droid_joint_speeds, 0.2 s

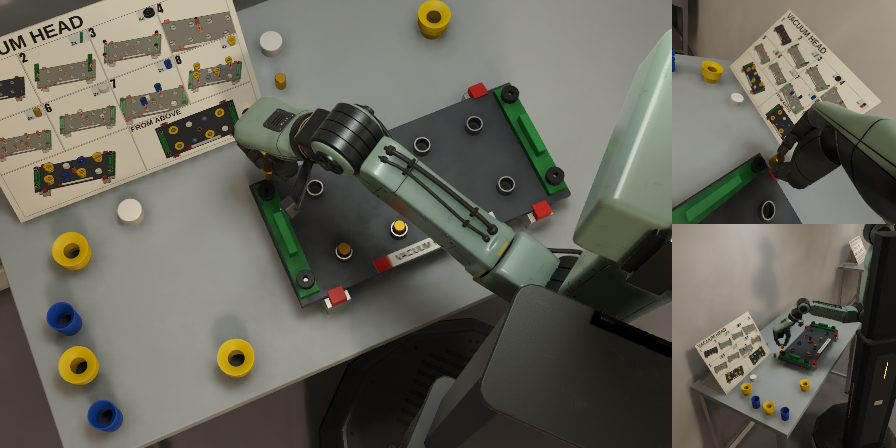R joints -80 -4 111 -3 -69 4, 153 465 973, 0 1 -100, 25 97 1, 4, tips 20 38 148, 22 70 150, 8 53 76, -14 51 67. Torso joints 837. Base. Camera -296 164 2245, 30 13 -94, 41 -91 1

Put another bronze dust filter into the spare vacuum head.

[0.30, -0.41, 0.32, 0.19, 0.10, -0.31, 1.00, 0.000, 0.000, 0.000, 0.000, 0.000, 0.000, 0.000, 0.000, 0.000, 0.000, 0.000, 0.000, 0.000, 0.000, 0.000, 0.00]
